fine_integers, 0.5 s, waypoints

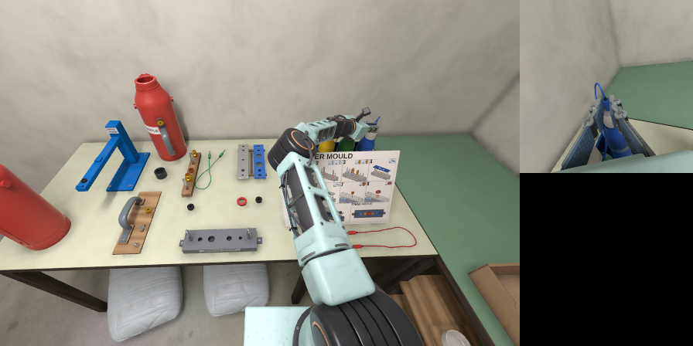R 790 -362 236, 48 -82 -31, -86 -51 -1, 13. Base. Head 0 47. Camera -4 137 782, 68 0 -73, 0 -100 0
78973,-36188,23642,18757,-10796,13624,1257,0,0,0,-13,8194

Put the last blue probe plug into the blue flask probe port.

79274,-36286,23125,18679,-10760,13700,0,-5,-8,0,-20,8193
